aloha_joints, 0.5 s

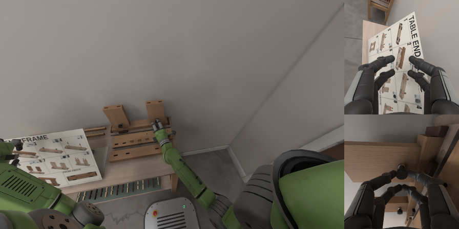R joints -30 -25 33 83 101 17 67, 580 18 941, 96 27 -4, -2 -6 -100, 20, tips 18 -17 146, 18 19 146, -18 6 145, -18 -6 146. L joints 50 -29 85 89 136 125 -93, 376 551 1131, 45 54 -71, 88 -13 46, 29, tips 18 23 147, 18 -23 147, -18 -23 147, -18 22 146. Torso joints 706. Base. Camera 108 -13 1550, 65 -11 -75, -17 -98 0
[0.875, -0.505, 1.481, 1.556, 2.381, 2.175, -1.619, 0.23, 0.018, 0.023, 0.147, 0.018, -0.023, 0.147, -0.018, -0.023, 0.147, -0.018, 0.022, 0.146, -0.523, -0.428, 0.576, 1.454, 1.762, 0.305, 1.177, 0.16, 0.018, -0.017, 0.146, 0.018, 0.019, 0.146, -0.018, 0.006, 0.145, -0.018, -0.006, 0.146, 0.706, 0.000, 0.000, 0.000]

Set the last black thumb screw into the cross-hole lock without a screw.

[0.875, -0.505, 1.481, 1.556, 2.381, 2.175, -1.619, 0.24, 0.018, 0.023, 0.147, 0.018, -0.023, 0.147, -0.018, -0.022, 0.147, -0.018, 0.022, 0.146, -0.553, -0.601, 0.944, 1.240, 1.959, 0.424, 0.563, 0.26, 0.018, -0.024, 0.146, 0.018, 0.026, 0.146, -0.018, 0.017, 0.146, -0.018, -0.017, 0.146, 0.706, 0.000, 0.000, 0.000]
